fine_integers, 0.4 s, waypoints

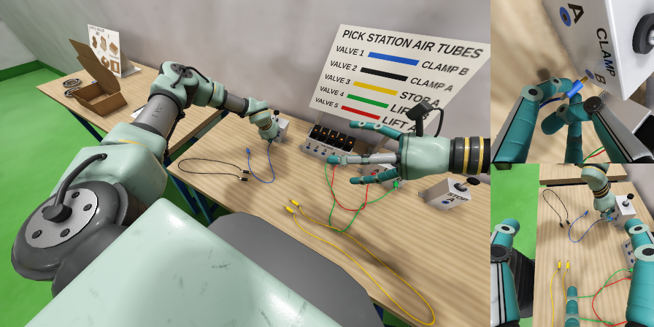R 436 -30 317, 9 81 -58, 83 -38 -40, 142, tips 0 -82 147, 71 41 147, -71 41 147. L 661 239 54, 49 -15 -86, 87 9 49, 19, tips 0 -28 102, 12 -1 146, -12 -1 145. Base. Head 33 52. Camera 90 41 611, 52 33 -79, 54 -84 0
43606,-2972,31748,-20245,-10344,-6456,14210,0,-8182,14668,7070,4081,14674,-7071,4080,14674,66072,23948,5393,18219,19081,3277,1883,0,-2827,10161,1203,-135,14562,-1182,-104,14519,0,0,0,5689,9049

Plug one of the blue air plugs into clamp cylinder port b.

43612,-2983,31747,-20245,-10345,-6456,14210,0,-8180,14669,7068,4079,14675,-7068,4079,14675,67044,23960,5306,18268,19078,3242,370,0,-2813,10113,-393,2,13834,421,19,13842,0,-8,0,5689,9049
